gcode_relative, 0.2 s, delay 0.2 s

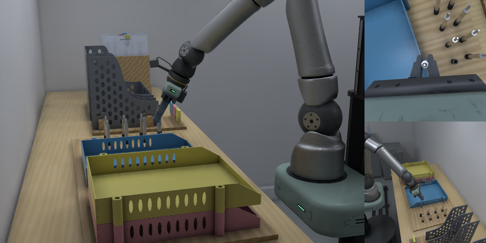R 447 -261 116, 47 -11 -88, -23 -97 0, 12. Camera 683 1134 468, -21 -94 -25, -97 22 -1

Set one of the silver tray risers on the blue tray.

G91 G1 X0.2 Y0.1 Z-0.5 A0.0 B0.0 C0.0 S0.2
